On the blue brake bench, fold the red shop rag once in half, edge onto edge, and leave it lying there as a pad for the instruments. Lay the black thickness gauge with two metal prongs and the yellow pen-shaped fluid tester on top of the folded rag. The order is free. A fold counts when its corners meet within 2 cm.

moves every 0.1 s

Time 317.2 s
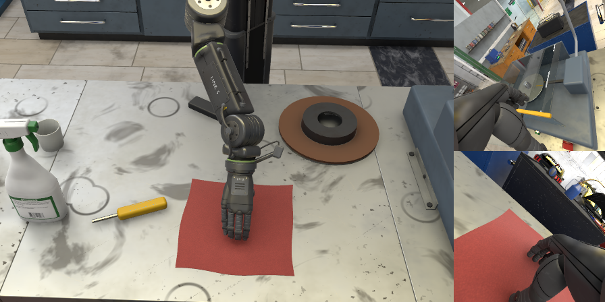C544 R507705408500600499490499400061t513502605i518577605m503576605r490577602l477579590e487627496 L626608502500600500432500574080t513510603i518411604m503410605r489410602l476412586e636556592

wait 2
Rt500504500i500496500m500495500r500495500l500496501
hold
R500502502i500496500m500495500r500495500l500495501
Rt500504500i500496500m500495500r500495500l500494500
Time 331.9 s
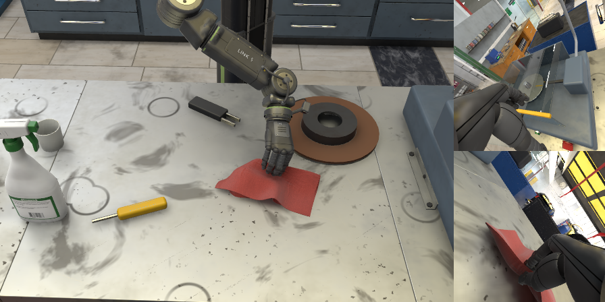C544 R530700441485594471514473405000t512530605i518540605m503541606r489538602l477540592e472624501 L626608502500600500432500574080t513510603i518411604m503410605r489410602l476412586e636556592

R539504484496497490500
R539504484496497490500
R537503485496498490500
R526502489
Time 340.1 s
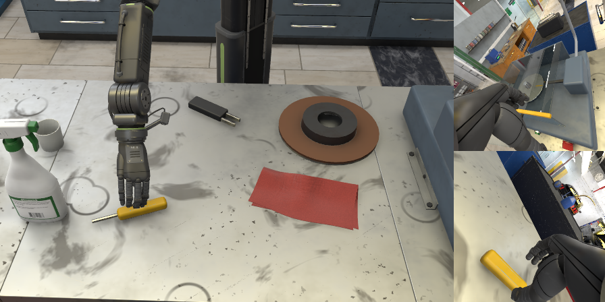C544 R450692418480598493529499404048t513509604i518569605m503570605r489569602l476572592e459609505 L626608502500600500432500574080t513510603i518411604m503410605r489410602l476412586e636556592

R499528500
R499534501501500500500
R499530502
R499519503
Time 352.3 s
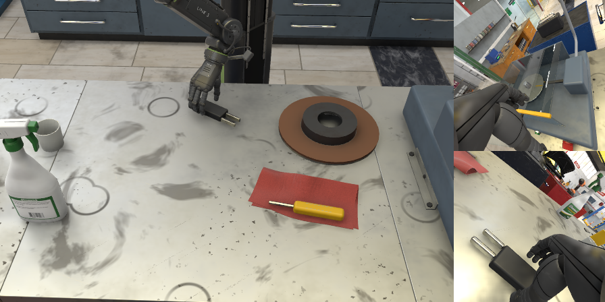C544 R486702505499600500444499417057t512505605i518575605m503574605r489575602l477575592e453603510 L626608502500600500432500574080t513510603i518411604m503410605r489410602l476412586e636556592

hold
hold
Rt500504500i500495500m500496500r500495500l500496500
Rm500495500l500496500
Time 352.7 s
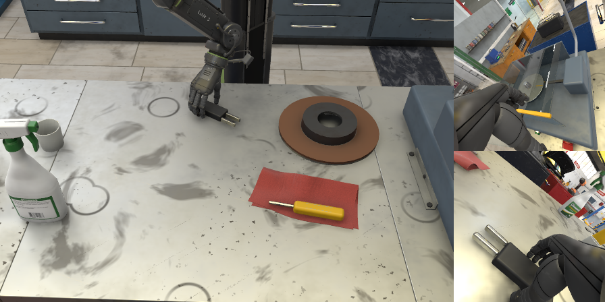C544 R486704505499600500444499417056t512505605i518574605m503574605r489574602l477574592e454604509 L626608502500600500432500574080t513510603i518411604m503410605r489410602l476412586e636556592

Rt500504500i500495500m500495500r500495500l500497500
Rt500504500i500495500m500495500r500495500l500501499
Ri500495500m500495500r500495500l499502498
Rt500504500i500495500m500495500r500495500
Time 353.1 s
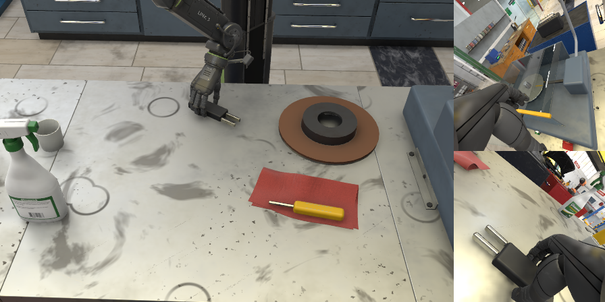C544 R486704505499600500444499417046t512510605i517568605m503568605r489568602l478568593e454604509 L626608502500600500432500574080t513510603i518411604m503410605r489410602l476412586e636556592

Rt500504500i500495500m500495500r500495500l499506498
Rt500504500i500495500m500495500r500495500
Rt500504500i500495500m500495500r500495500
Rt500502500i500499500m500499500r500495500l500499500
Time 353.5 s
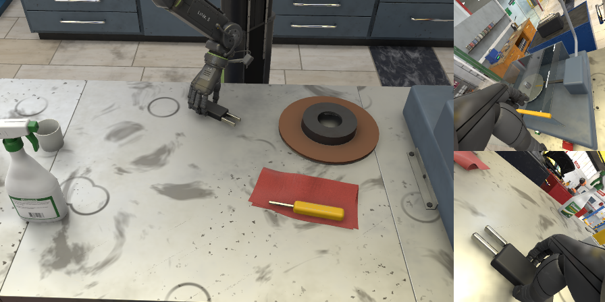C544 R486704505499600500444499417037t513512605i517562605m503562606r489562602l477575591e454604509 L626608502500600500432500574080t513510603i518411604m503410605r489410602l476412586e636556592

Rt501512498i500495499m500498499r500499500
Rt501522495i500491498m500496498r500498500l500498501
Rt502526493i500489497m500495498r500497499l500498501
Rt501524494i500488497m500494498
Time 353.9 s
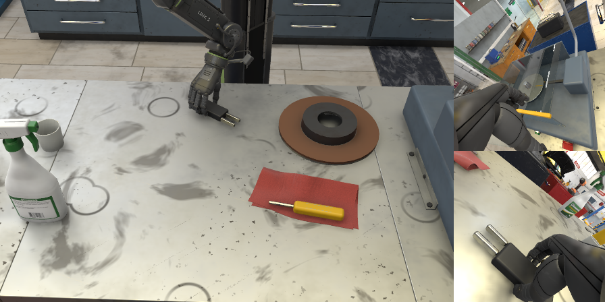C544 R486704505499600500444499417035t513515604i518562605m503562605r489562602l476573592e454604509 L626608502500600500432500574080t513510603i518411604m503410605r489410602l476412586e636556592

Rt501524494i500486497m500492498l501500500
hold
Rl500501500
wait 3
R500499501
R500499500t500524493m501493498l500501500
hold
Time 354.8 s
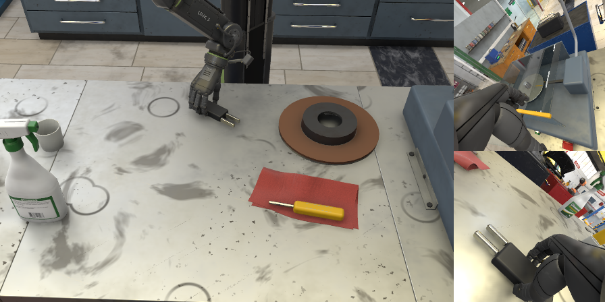C544 R486704505499600500444499417035t513515604i518562605m503562605r489561602l476574592e454604509 L626608502500600500432500574080t513510603i518411604m503410605r489410602l476412586e636556592

hold
hold
R500481502
R502465499500499500500
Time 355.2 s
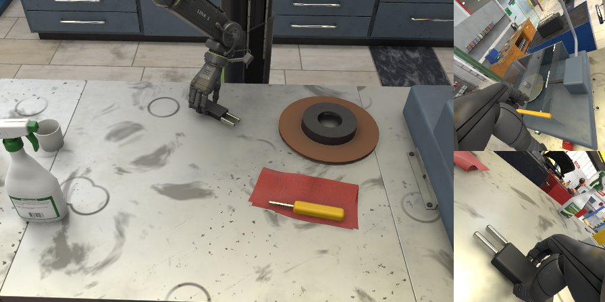C544 R486701504499600500444499417035t513515604i518562605m504562605r489561602l476574592e454603509 L626608502500600500432500574080t513510603i518411604m503410605r489410602l476412586e636556592

R511458486500497500500
R521464472500496500500t499524494i499486497r501496499
R531474457500494499500
R536483448500494499500
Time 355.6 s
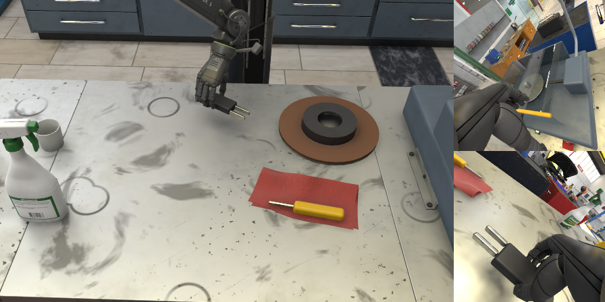C544 R493691495499600500447500415035t513514604i517562605m504562605r490561602l476574592e451595511 L626608502500600500432500574080t513510603i518411604m503410605r489410602l476412586e636556592

R539488442499494499500
R540491441499494500500
R541493441499494500500
R541495442499494500500
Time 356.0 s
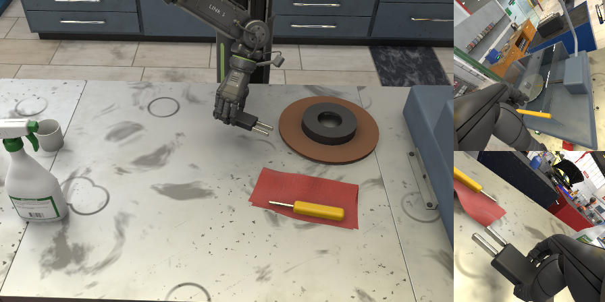C544 R506688475499600500453500412035t512514604i517562605m504562605r490561602l476574592e455600508 L626608502500600500432500574080t513510603i518411604m503410605r489410602l476412586e636556592

R542497441499494499500
R541499441499493499500e530524480
R541502441499493499500
R541504441499493500500
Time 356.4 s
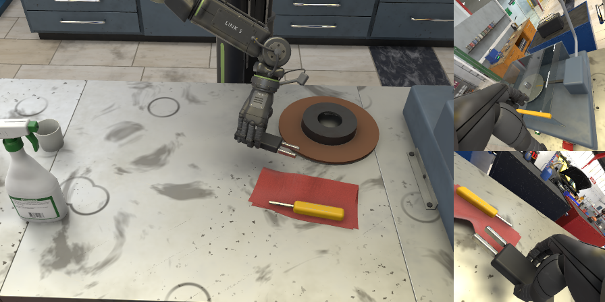C544 R517689457500600500459500409035t512514604i517561605m504562605r490561602l476574592e464608502 L626608502500600500432500574080t513510603i518411604m503410605r489410602l476412586e636556592

R541505441499493500500
R540507443499493500500
R534513451499494500500
R527520462
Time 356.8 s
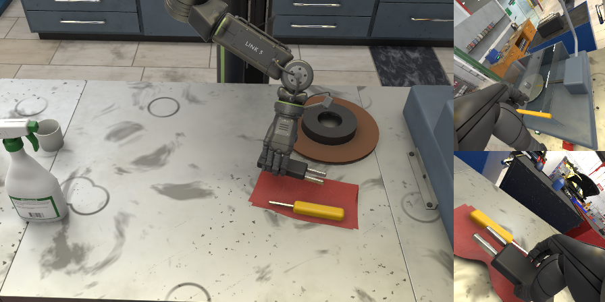C544 R531692436500600501467501406035t512514604i517562605m504562605r490561602l476574592e477616496 L626608502500600500432500574080t513510603i518411604m503410605r489410602l476412586e636556592

R516526478
R508529490498499500500
R502526498
R500520501499499500500t501519496i500490498m500495499r500498499
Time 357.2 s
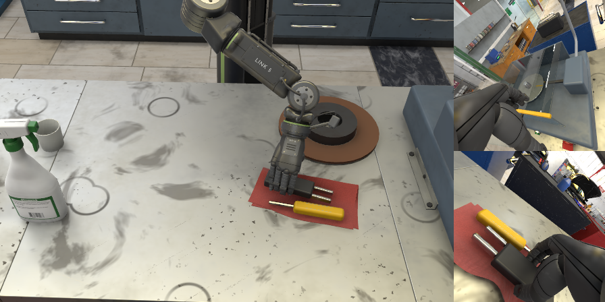C544 R534701432500600500468500405035t512514604i517562605m504562605r490561602l476574592e486622494 L626608502500600500432500574080t513510603i518411604m503410605r489410602l476412586e636556592

Rt500507499i500497499m500498499r500499500
R499504502t500499500i500501500m500501500r500501500
Rt500499500i500501500m500501500r500501500l500501500
Rt500498500i500502500m500502500r500502500l500502499
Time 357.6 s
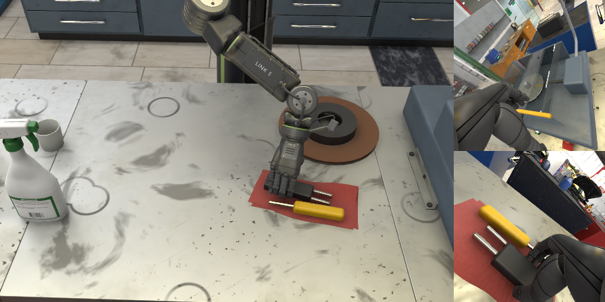C544 R534703432500600500468500405039t512512604i518563605m503563605r490563602l476574592e487624495 L626608502500600500432500574080t513510603i518411604m503410605r489410602l476412586e636556592

R500499502t500498500i500502500m500503500r500503500l500503499
Rt500496500i500505500m500505500r500506500l500506498
Rt500497500l500505498
Rt500499500
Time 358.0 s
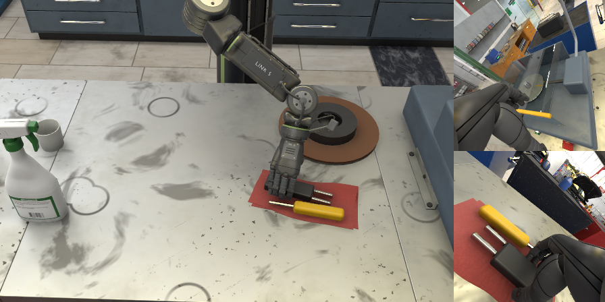C544 R534703432500600500468500405046t512509605i518568605m503568605r490568602l477579590e487624495 L626608502500600500432500574080t513510603i518411604m503410605r489410602l476412586e636556592

Rl500499500
Rt500501500l500498501
Rl500497501
Rl500496501
Rl500498501
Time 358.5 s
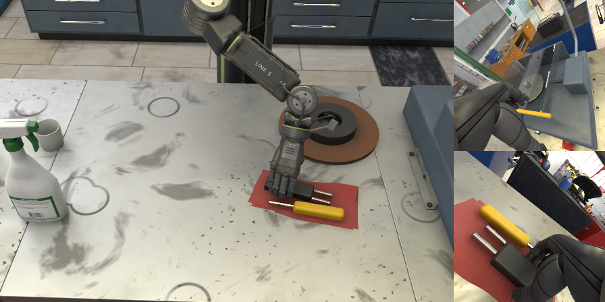C544 R534703432500600500468500405046t512510604i518568605m503568605r490569602l477575592e487624495 L626608502500600500432500574080t513510603i518411604m503410605r489410602l476412586e636556592

Rl500498500
Rl500498500
hold
R500492502l500498500
R500480502e496489497
R499467502498500500500t500495500i500506500m500506500r500506500l501502500
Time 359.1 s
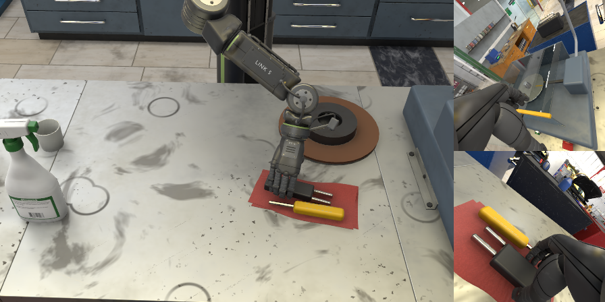C544 R534701432500600500469500405046t512510604i518568605m503568605r490569602l477571592e486623494 L626608502500600500432500574080t513510603i518411604m503410605r489410602l476412586e636556592

R497457504496500501500t500489500i500511500m500512500r500512500l500507499
R491454512494500502500t500489500i500511500m500511500r500511500l500507498
R480457522493500503500l500505498
R470462532492500503500l500504499
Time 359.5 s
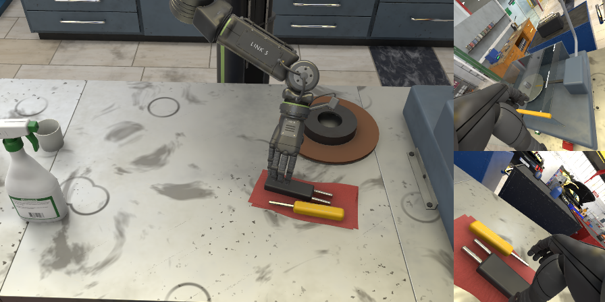C544 R533689434498600495469495405067t512500605i518579606m503579605r490580602l477578591e478616495 L626608502500600500432500574080t513510603i518411604m503410605r489410602l476412586e636556592

R464467538491500503500
R462469540491500503500
R461470541491500503500
R468475534493500502500
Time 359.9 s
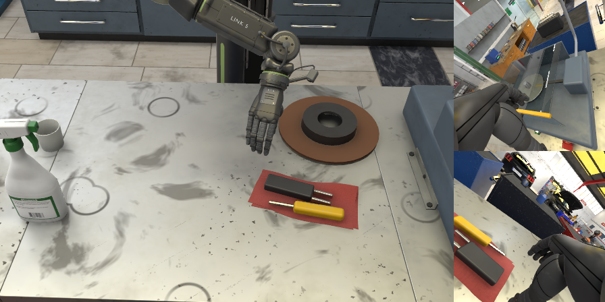C544 R521678445495599485469484406070t512498604i518581605m503580605r490581602l477581589e464607501 L626608502500600500432500574080t513510603i518411604m503410605r489410602l476412586e636556592

R479484523
R491492511498501501500
R497497504
hold
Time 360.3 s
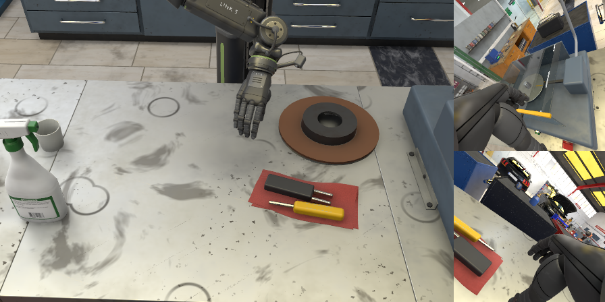C544 R515673451493598479469478407070t512498604i518581605m503580605r490581602l477582589e459603504 L626608502500600500432500574080t513510603i518411604m503410605r489410602l476412586e636556592

hold
hold
hold
hold
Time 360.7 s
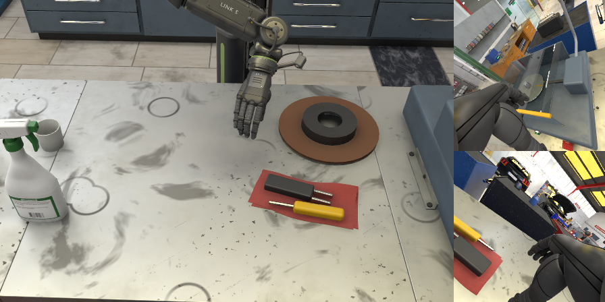C544 R515673451493598480469478408070t512498604i518581605m503580605r490581602l477582589e459603504 L626608502500600500432500574080t513510603i518411604m503410605r489410602l476412586e636556592

hold
hold
hold
hold
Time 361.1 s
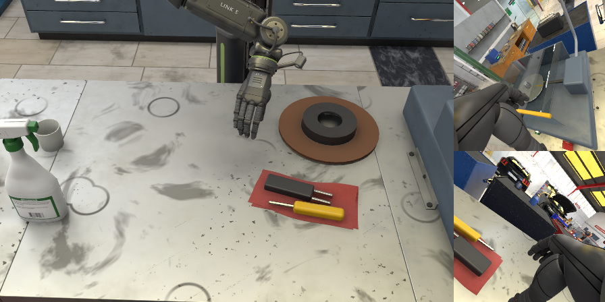C544 R515673451493598480469479408070t512498604i518581605m503580605r490581602l477582589e459603504 L626608502500600500432500574080t513510603i518411604m503410605r489410602l476412586e636556592

R500499502
hold
hold
hold
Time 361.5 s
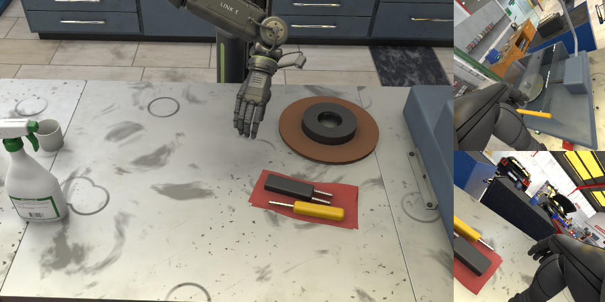C544 R515673451493598480469478408070t512498604i518581605m503580605r490581602l477582589e459603504 L626608502500600500432500574080t513510603i518411604m503410605r489410602l476412586e636556592

done
